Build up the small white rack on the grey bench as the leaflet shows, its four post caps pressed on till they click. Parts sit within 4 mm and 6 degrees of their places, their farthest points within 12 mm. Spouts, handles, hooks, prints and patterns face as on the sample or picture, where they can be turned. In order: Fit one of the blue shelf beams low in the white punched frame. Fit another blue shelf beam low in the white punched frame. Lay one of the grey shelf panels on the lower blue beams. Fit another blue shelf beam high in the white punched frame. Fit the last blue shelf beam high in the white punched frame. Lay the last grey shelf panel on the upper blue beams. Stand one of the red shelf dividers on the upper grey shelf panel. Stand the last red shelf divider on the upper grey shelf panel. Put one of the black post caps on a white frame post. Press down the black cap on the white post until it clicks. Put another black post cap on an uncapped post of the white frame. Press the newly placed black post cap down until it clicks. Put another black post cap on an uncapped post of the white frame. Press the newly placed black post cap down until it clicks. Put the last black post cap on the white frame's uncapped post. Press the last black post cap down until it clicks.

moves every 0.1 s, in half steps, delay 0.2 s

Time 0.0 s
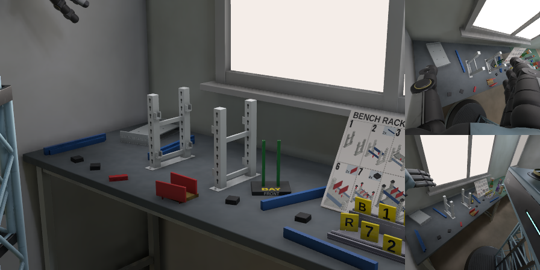C516 R413541726579560509543457421152t500408676i530590678m500590678r470590678e384392683

hold
R500504500503498500500t500503500i500497500m500497500r500497500
R498512499506496502500t500507500i500493500m500493500r500493500
R497522498509494505500t500510500i500490500m500490500r500490500
R497530498512494504500t500510499i500490499m500490499r500490499
R498536499515492504500t500509499i500490499m500490499r500490499
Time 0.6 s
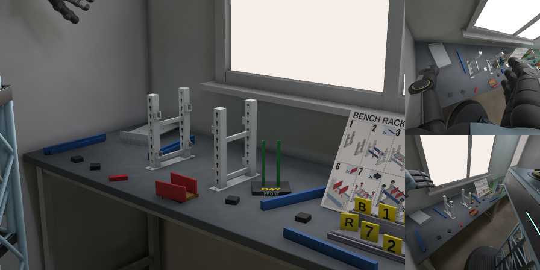C516 R413542726578561513544459420148t500413677i530584679m500584679r470584679e384393683

R497542500518490506500t500507500i500490500m500490500r500490500
R497548500518488509500t500506500i500490500m500490500r500490500
R497554498519488512500t500507500i500490500m500490500r500490500
R500558500520486513500t500507500i500489500m500489500r500489500
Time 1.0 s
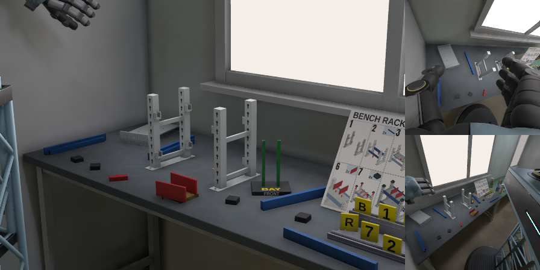C516 R412551726575562525551471419125t500423676i530571678m500571678r470571678e385396686

R502560501522484514500t500508499i500489500m500489500r500489500
R502560504521484516500t500508499i500489500m500489500r500489500
R502562504521484519500t500509500i500489500m500489500r500489500
R500560507519484522500t500509500i500489500m500489500r500489500
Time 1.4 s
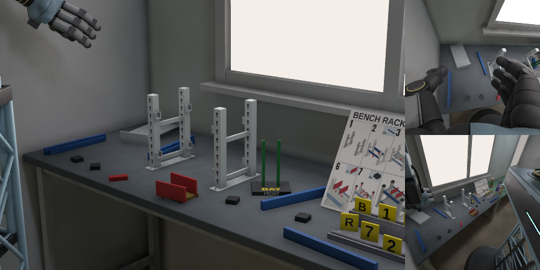C516 R412564727565564541561488422103t500432676i530558678m500558678r470558678e389405692

R497560510517484523500t500510500i500488500m500488500r500488500
R493558515517486523500t500511500i500488500m500488500r500488500
R491556518516486522500t500510500i500488500m500488500r500488500
R490554520513484523500t500510500i500489500m500489500r500489500
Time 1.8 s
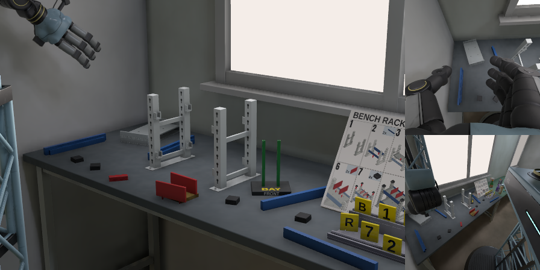C516 R411577729550566556569509428079t500442676i530544678m500544678r470544678e401417697

R488554519512484524500t500511500i500489500m500489500r500489500
R487554520507486523500t500511500i500495500m500495500r500495500
R484554521503488522500t500512500i500495500m500495500r500495500
R483552519497490523500t500512500
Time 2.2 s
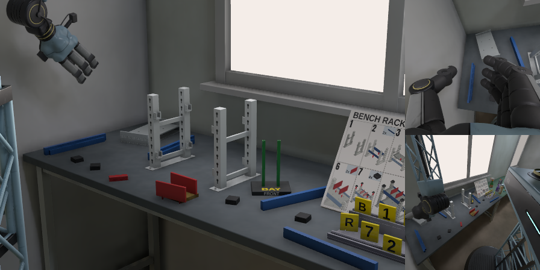C516 R408589733532568566573527437053t500454676i530530678m500530678r470530678e415430699

R484552518491490521500t500512500
R485552519484490518500t500507498i500495499m500495499r500495499
R484554518478492516500t500501500i500499500m500499500r500499500
R487554520473494515500t500502500
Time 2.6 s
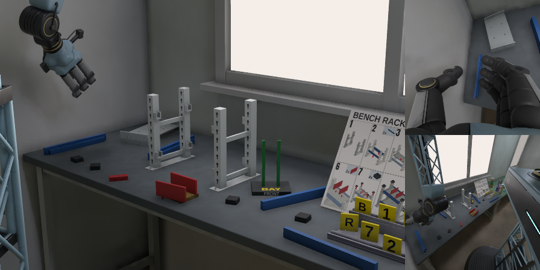C516 R403601737517574565572536441037t500467676i530527678m500527678r470527678e425439697

R489554521470496512500t500505499i500499500m500499500r500499500
R490554523466498512500t500513496i500495498m500495498r500495498
R492554524464498510500t500501500i500501500m500501500r500501500
R496552525466498512500
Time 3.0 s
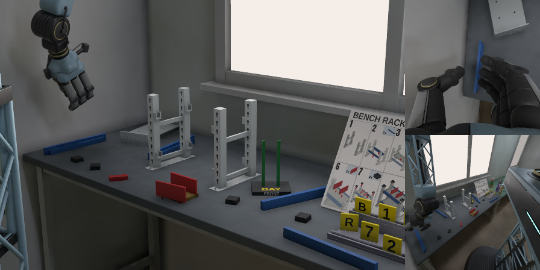C516 R400613741507587550571531437031t500471675i530525678m500525678r470525678e426442698

R497552523467498510500t500495502
R499550517468498508500
R497546513471498508500
R500538507475498506500
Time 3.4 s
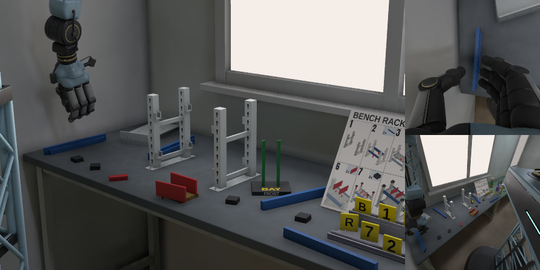C516 R399625746499596527570520431031t500472675i530526678m500526678r470526678e415445704

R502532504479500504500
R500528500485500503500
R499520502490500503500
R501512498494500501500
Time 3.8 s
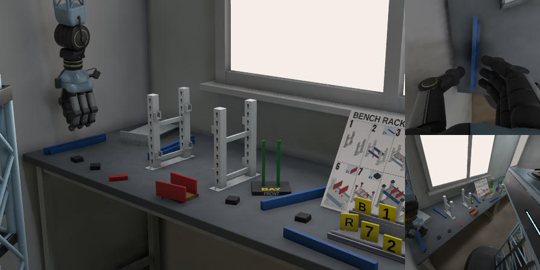C516 R399634747494599510570511429032t500471676i530526678m500526678r470526678e402452710

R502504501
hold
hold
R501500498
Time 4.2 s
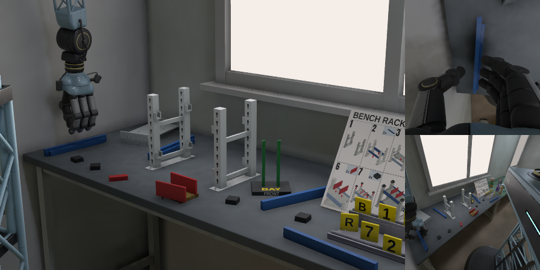C516 R399636747493600506569509429032t500471676i530526678m500526678r470526678e398456711

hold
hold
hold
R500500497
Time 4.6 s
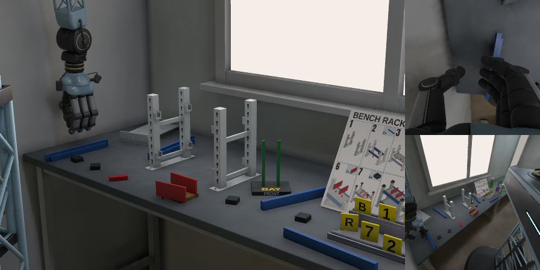C516 R399636747493600506569509429032t500471676i530526678m500526678r470526678e398456711

R503504487
R506510472500498500500
R511514456
R514516445500496500500
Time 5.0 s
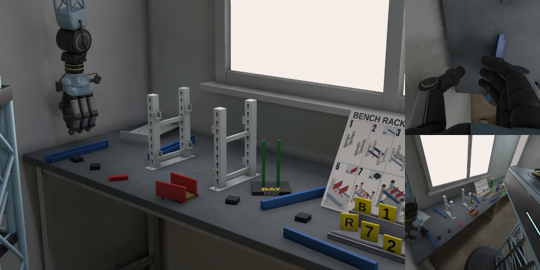C516 R399637745493600506570509429032t500471676i530526678m500526678r470526678e399456711

R512516451
R507512468
R505506484
R501502496
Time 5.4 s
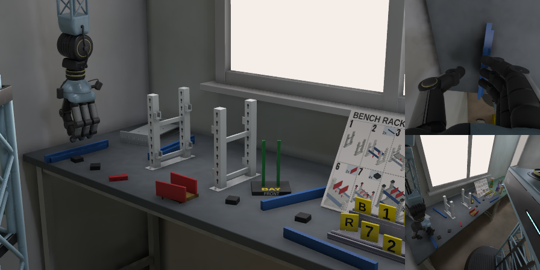C516 R402640735493600506571509430032t500471676i530526678m500526678r470526678e407457709

hold
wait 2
R504500485
R506500472
R509500469502500501500
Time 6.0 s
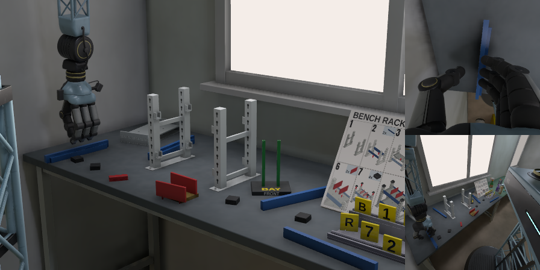C516 R402640734493600506571509430032t500471676i530526678m500526678r470526678e408458709

R508498473
R505500484
R499500494
R498500499
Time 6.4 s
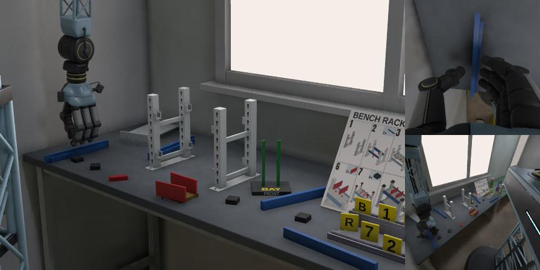C516 R404640728493600507571510430032t500471676i530526678m500526678r470526678e414457707

hold
hold
R500506500495500496500
R499512502490500490500t500503499i500499500m500499500r500499500
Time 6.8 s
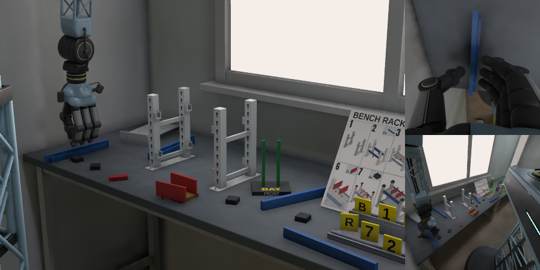C516 R404640727493600507571510430032t500471676i530526678m500526678r470526678e415457707

R498514503485500486500t500501500
R498516503484500485500t500502500e377520532
R500518503487500485500t500506498i500497499m500497499r500497499
R503520502490500487500t500499500i500501500m500501500r500501500
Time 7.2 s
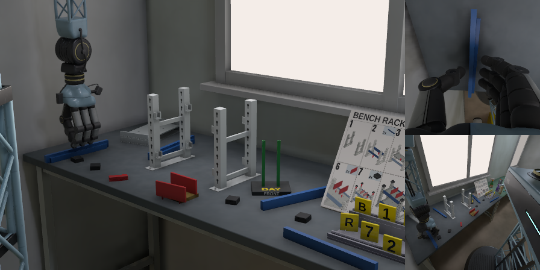C516 R404643727498600500571501430030t500472675i530526678m500526678r470526678e401459711

R500522503t500498501i500501501m500501501r500501501
R500522503498500496500i500501501m500501501r500501501
R501522498t500503501i500497501m500497501r500497501
R498520499i500495500m500495500r500495500
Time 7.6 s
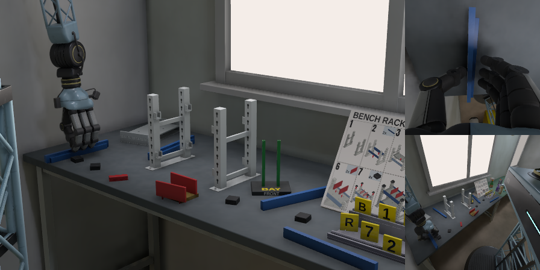C516 R404647728506600493571491430029t500474675i530525678m500525678r470525678e384465715

R500512500t500505500i500494500m500494500r500494500
Rt500504501i500494500m500494500r500494500
Rt500504501i500494500m500494500r500494500
Rt500505500i500494500m500494500r500494500
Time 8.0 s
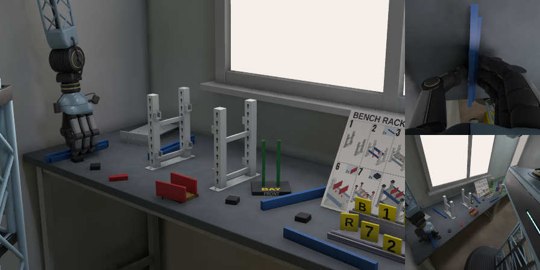C516 R404650728507599493571490430022t500476676i530521678m500521678r470521678e383468715

Rt500501500i500494500m500494500r500494500
Rt500508497i500496498m500496498r500496498
R502508497t500518493i500493496m500493496r500493496
Rt500527488i500489495m500489495r500489495
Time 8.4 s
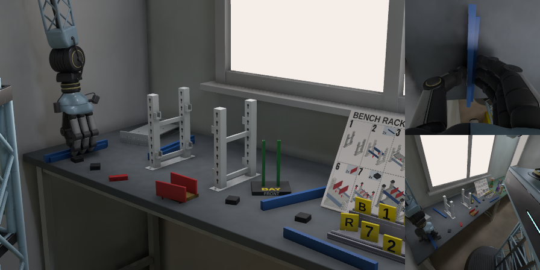C516 R404650728507600493571491430016t500477677i530516679m500516679r470516679e383468715

R501498496i500489495m500489495r500489495
R502484494
R501474498i500488495m500488495r500488495
R500470500
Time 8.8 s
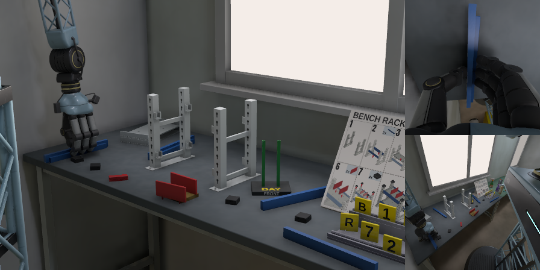C516 R404650728507600493571490430014t500479675i530516678m500516678r470516678e383468715

R500478500
R500490500
hold
hold
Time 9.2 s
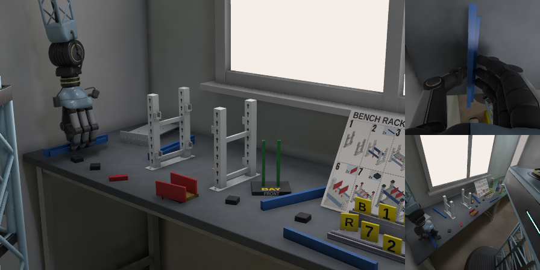C516 R404645728507599493571490430014t500479675i530516678m500516678r470516678e382463715

R503480500500498500500
R508458496500496500500
R524438488499490502500
R544428476498480503500
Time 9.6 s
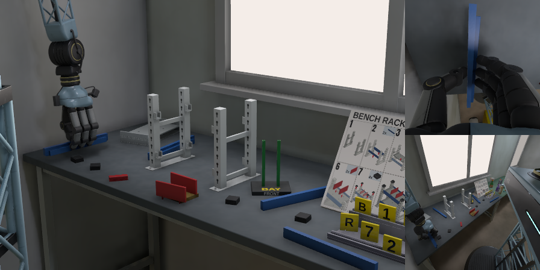C516 R405643728507599492571490431014t500479675i530516678m500516678r470516678e382462714

R566422467499470504500
R580420458499462504500
R587418456499458504500
R587416456501458506500
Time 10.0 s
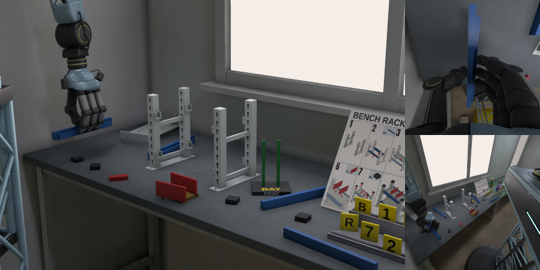C516 R413629723507600493580491441014t500479675i530516678m500516678r470516678e392447711

R588416454501460506500
R588418454499460504500
R588420454500458503500
R591424454503458502500
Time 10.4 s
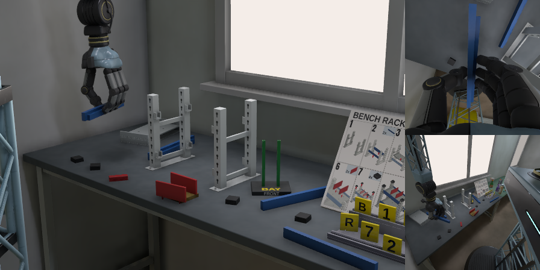C516 R432611714505600496595494469014t500479675i530516678m500516678r470516678e413428699

R594434454503460502500
R595446455502460501500
R595464455502460501500e588474412
R601480454503458500500e593490412
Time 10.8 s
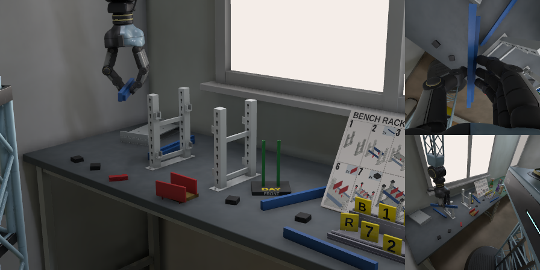C516 R452595704504600499600496500014t500479675i530516678m500516678r470516678e431414682

R608502452504456498500e592512420
R606526451502454497500e595532426
R600548449502452497500e591550434
R592564447501452496500e584564444
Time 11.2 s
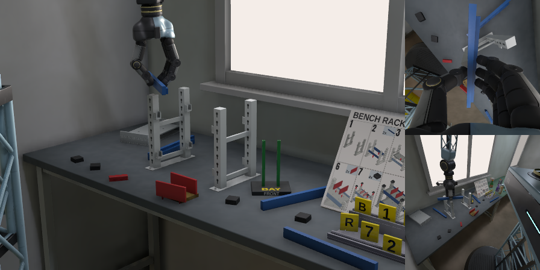C516 R474590694504600502595495532014t500479675i530516678m500516678r470516678e450411664

R571576454500460497500e571574461
R550582465500470497500
R529584479500480497500
R510584490
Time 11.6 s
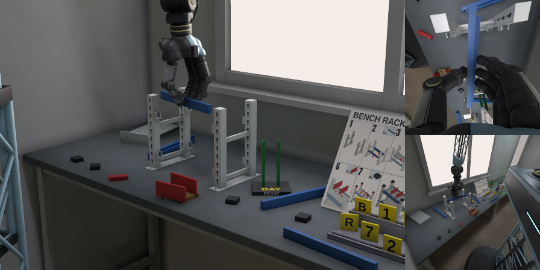C516 R493603683505600504578494562014t500479675i530516678m500516678r470516678e469424651

R501582498
R498580503
R497568500501500498500
R497552500
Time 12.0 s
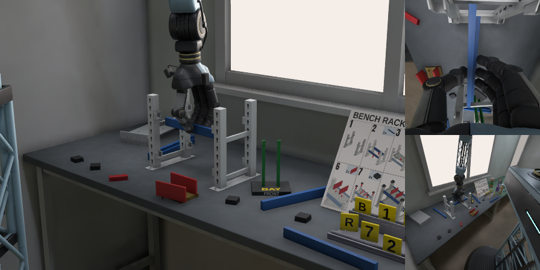C516 R497622680505600504572494569014t500479675i530516678m500516678r470516678e474441654

R499530502
R498512499
R500500500
hold
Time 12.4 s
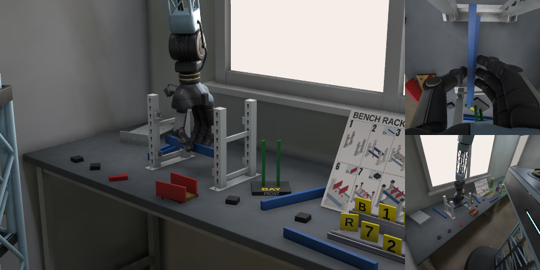C516 R497634680505600504572493569014t500479675i530516678m500516678r470516678e475452657

hold
hold
R498498493
R493496487501500498500
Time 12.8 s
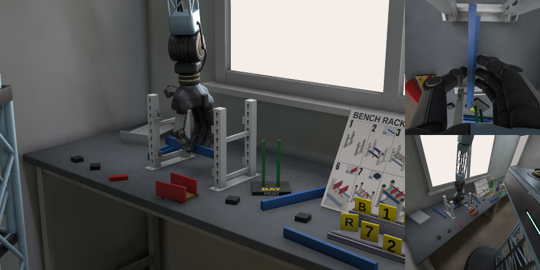C516 R497634680506600505572493569014t500479675i530516678m500516678r470516678e475452658

R489498484
R487498487
R493498487
R497496485
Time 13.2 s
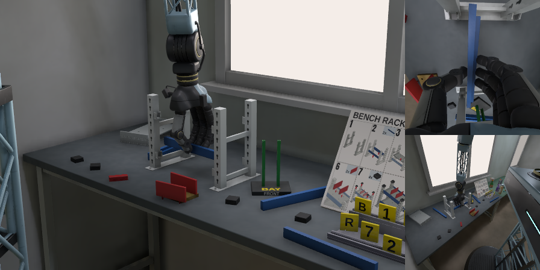C516 R496634678506600505572492569014t500479675i530516678m500516678r470516678e474452659

R496496489500498500500
R495494494500496500500
R495494496499494502500
R495494496499494502500
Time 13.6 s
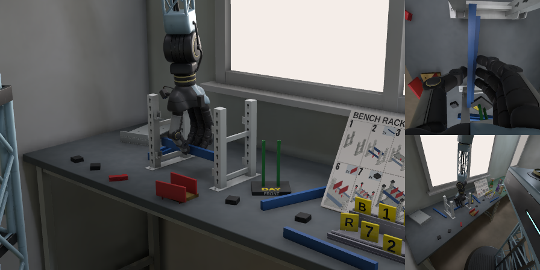C516 R494633675506600505571492570014t500479675i530516678m500516678r470516678e473451659

R495496494500496500500
R494500495
R492504494
R490508490t500522490i500486495m500486495r500486495
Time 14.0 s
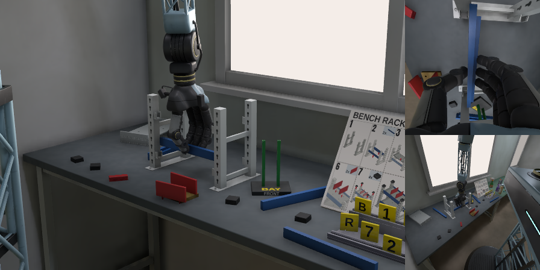C516 R494633675506600506569492572014t500480675i530517678m500517678r470517678e474450659

R489508489
R489508489
R492508491
hold
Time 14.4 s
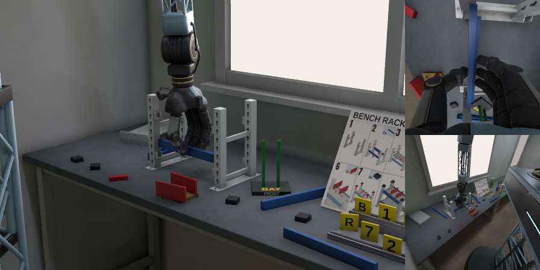C516 R493634674506600506569492572014t500480675i530517678m500517678r470517678e473451660

R497504498
hold
hold
hold
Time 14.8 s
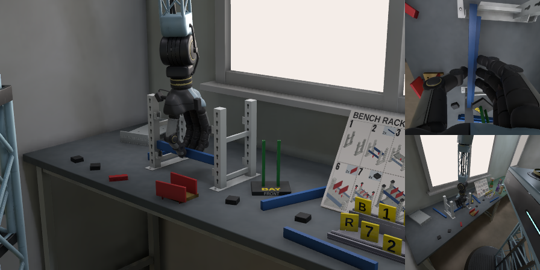C516 R492635673506600506569492572014t500480675i530517678m500517678r470517678e473452661

R497506498500498500500
R498510496
R497514498497498500500
R498518499
R498520499
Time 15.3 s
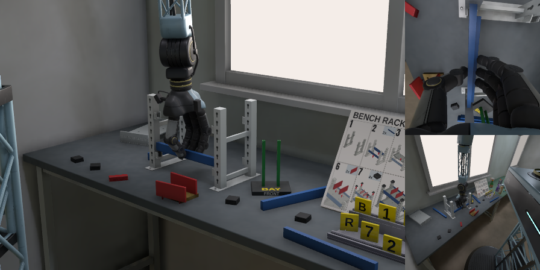C516 R491636673506600505568492573014t500480675i530517678m500517678r470517678e473453661

R500520500
R498520499
R498518499
R498512499
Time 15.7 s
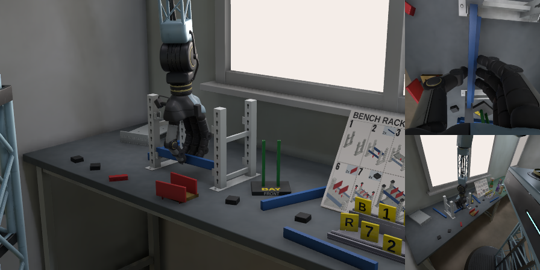C516 R491640673506600504568493573014t500480675i530517678m500517678r470517678e473456662

hold
hold
Rt500511496i500493498m500493498r500493498
Rt500499500i500499500m500499500r500499500
Ri500501500m500501500r500501500
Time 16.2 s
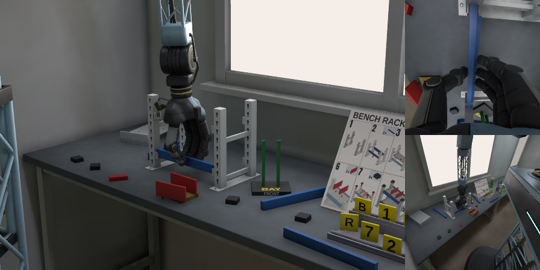C516 R491641673506600505568493573014t500480675i530517678m500517678r470517678e473458662

hold
Rt500499500i500501500m500501500r500501500
hold
Rt500495500i500505499m500505499r500505499
Rt500492500i500509499m500509499r500509499
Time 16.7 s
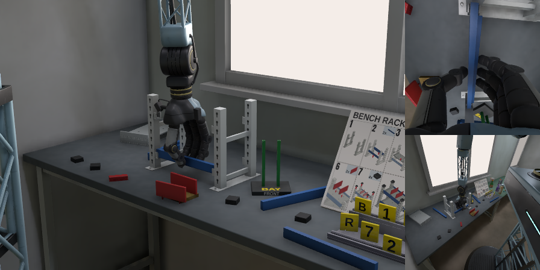C516 R491642673506600504568493573018t500478675i530520679m500519679r470519679e473458662

Rt500494500
Rt500497500i500504500m500504500r500504500
hold
Ri500499500
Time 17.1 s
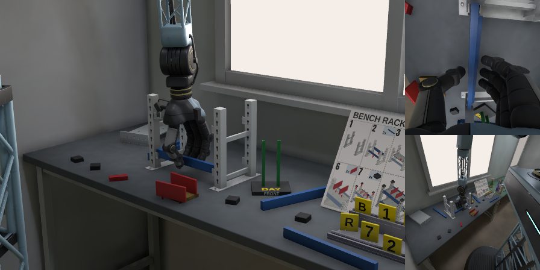C516 R491642672506600504568493573033t500471675i530527678m500527678r470527678e473458662

R500494500
R500486500m500499500
R500476500
R498466499
R499452502500498500500
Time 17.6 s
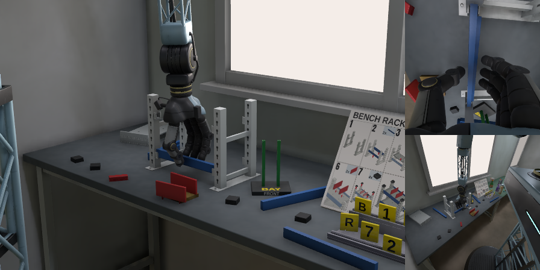C516 R491640673506600504568493573033t500471675i530527678m500527678r470527678e473457662

R498440506500496500500
R498430516500486500500
R496420532498474499500
R493412548496462499500
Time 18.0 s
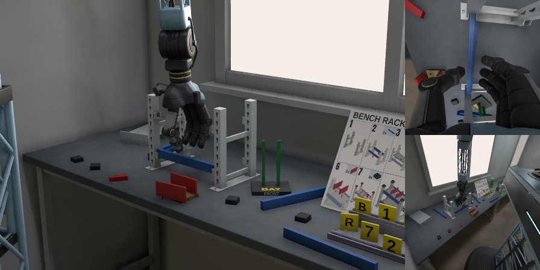C516 R491629673506600505566492575032t500471675i530527678m500527678r470527678e472447661

R490406563496452499500
R492404569496448499500e503434447
R494406574494446501500e512444439
R493414581494444501500e513462447
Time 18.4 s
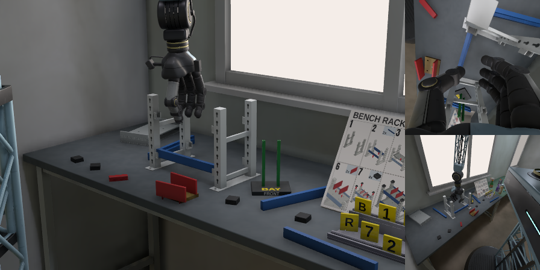C516 R489609685506600504540494592032t500471675i530527678m500527678r470527678e468431657

R492426592496444502500
R490448601496446502500
R494468606494446501500
R493490608494444501500
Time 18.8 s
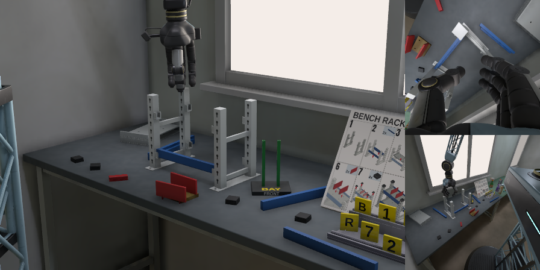C516 R487592703504600502499498600032t500471675i530527678m500527678r470527678e470422647

R493506608497444500500
R496526598497444500500e513578535
R497546586497444500500e512590537
R496572568497446500500e508598539
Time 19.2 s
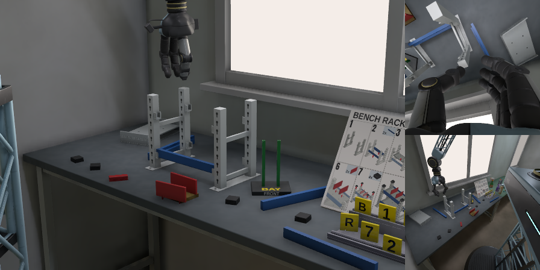C516 R486590726503600500458501591032t500471675i530527678m500527678r470527678e472431651

R492594547498450499500e503602538
R488612526498458499500
R489620511500466500500
R490614503500476500500
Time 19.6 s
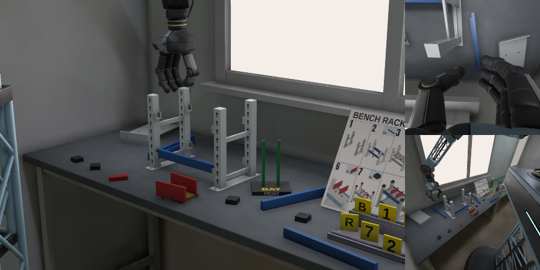C516 R485607739502600498427503568032t500471675i530527678m500527678r470527678e474453659

R494604498501486498500e495582514
R495584496
R497558498
R500532500
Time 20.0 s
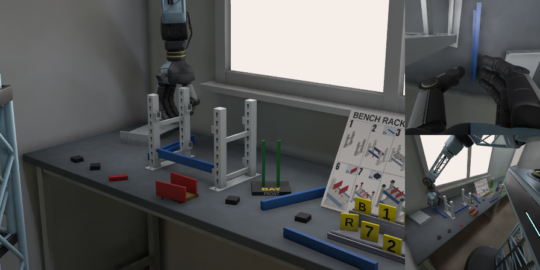C516 R483631740502600497417503555032t500471675i530527678m500527678r470527678e473474665

hold
R500502497
hold
R500500500500498500500
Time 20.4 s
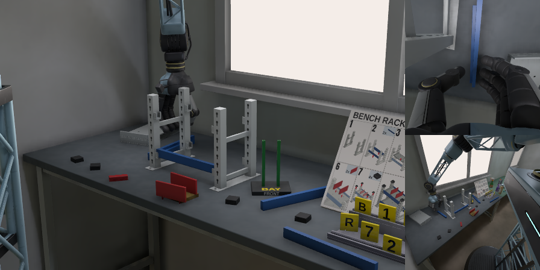C516 R483637740502600498417503555032t500471675i530527678m500527678r470527678e472481666

R500500500
hold
hold
R497516500
R497534500
